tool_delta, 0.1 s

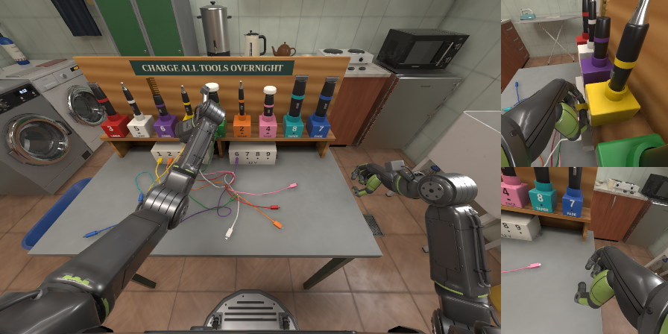R 337 443 344, -43 89 17, 28 -5 96, 17, tips 17 25 107, 17 69 107, 6 44 74, -10 40 66, -21 39 60. L -244 406 572, -11 84 54, 99 3 16, 1, tips 15 -38 104, 18 -63 110, 7 -46 62, -10 -44 56, -22 -42 50. Base. Head 0 46. Camera 557, 0 72 69, 100 0 0

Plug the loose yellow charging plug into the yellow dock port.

R500500500500500500501t500500500i500500500m500500499r500500500l500500499 L500499499500500500499t505484489i506528481m500500498r500499498l500499499 B500500500 E499500
